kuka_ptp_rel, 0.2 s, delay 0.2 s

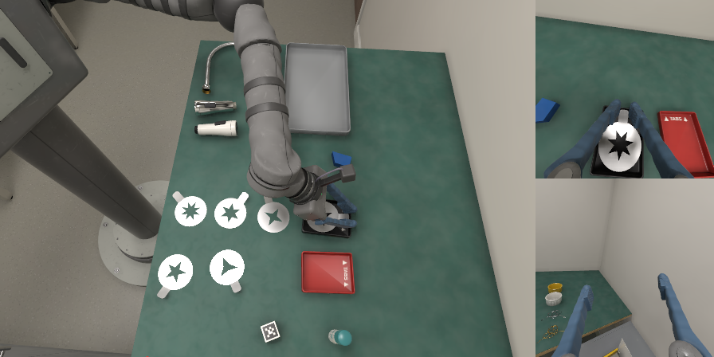R joints -15 57 74 139 -141 86 -26, 395 -538 440, 98 -17 -7, -13 -90 41, 124. L joints 84 24 -100 77 -161 84 64, 759 180 38, 64 25 -73, 36 -93 -1, 16. Camera 714 -104 716, -21 37 -91, 87 49 0

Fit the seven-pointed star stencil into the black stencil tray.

L: PTP_REL {A1 0.35, A2 -0.11, A3 -0.70, A4 -0.21, A5 0.58, A6 -0.56, A7 0.45}
L: GRIP(27.6)
